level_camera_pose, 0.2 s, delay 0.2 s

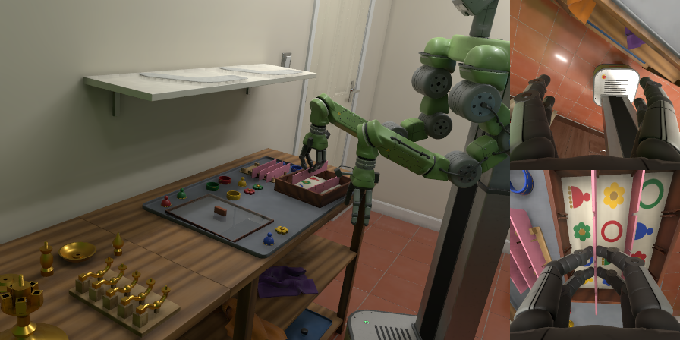R 282 566 1727, -1 100 8, 78 6 -62, 0, tips 18 -6 146, 18 7 146, -18 7 146, -18 -6 146. L 385 571 1353, 0 100 0, 4 0 100, 126, tips 18 74 147, 18 -74 147, -18 -74 147, -18 74 147. Base. Camera 657, 4 33 94, 99 -11 0
R571642682499600508578506438000t500500500i500500500m500500500r500500500 L596643588500600500504500600126t500500500i500500500m500500500r500500500 B500500500

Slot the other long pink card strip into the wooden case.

R571647682497600505578506438000t500514493i500480490m500483491r500518490
